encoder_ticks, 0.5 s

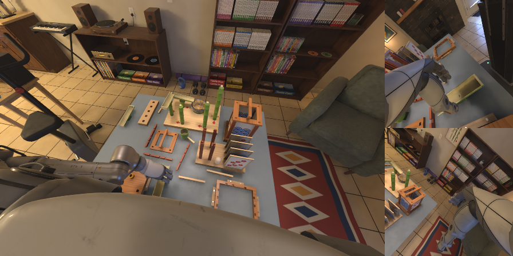R joints 9 93 29 128 96 -86 33, 471 -439 590, 0 0 -100, 99 17 0, 104, tips 9 -10 133, 25 112 135, 6 113 135, -11 113 131. L joints 6 73 -69 141 38 -37 -17, 247 210 90, 0 0 -100, -5 100 0, 68, tips 12 -9 134, 25 -92 135, 7 -93 135, -11 -93 131. Torso joints 864. Base. Head 12 55. Camera 123 14 772, 56 12 -82, 21 -98 0
2145,3108,2381,3500,3143,1072,2426,104,9,-10,133,25,112,135,6,113,135,-11,113,131,2120,2874,1258,3657,2479,1631,1850,68,12,-9,134,25,-92,135,7,-93,135,-11,-93,131,864,0,0,2048,2184,2674

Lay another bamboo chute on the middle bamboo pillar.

2145,3108,2381,3500,3143,1072,2426,104,9,-10,133,25,112,135,7,113,135,-11,113,131,2117,2838,1244,3598,2478,1651,1823,57,13,-14,134,25,-86,135,7,-87,135,-11,-87,131,864,0,0,2048,2185,2674
